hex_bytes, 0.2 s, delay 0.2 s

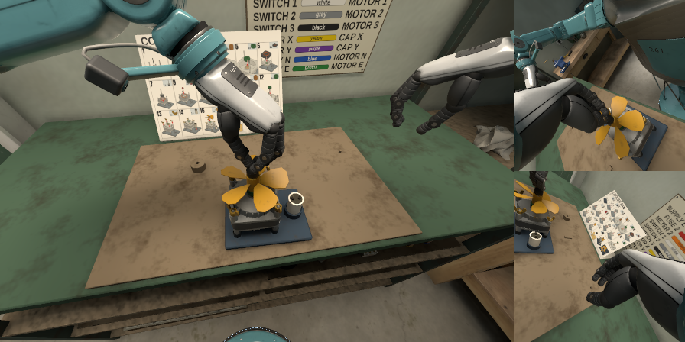R 288 198 300, 0 100 0, -71 0 71, 24, tips 15 28 125, 23 66 126, 6 67 126. L -7 207 205, 1 100 0, -97 0 26, 0, tips 15 -42 122, 23 -52 124, 6 -52 122. Base. Head 0 48. Camera 401, 0 74 67, 100 0 0

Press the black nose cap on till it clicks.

800800800800800800C0880080080080080080080080080080280082A800800800FFF7F18818398107C481F7F97CC81E800800800800800
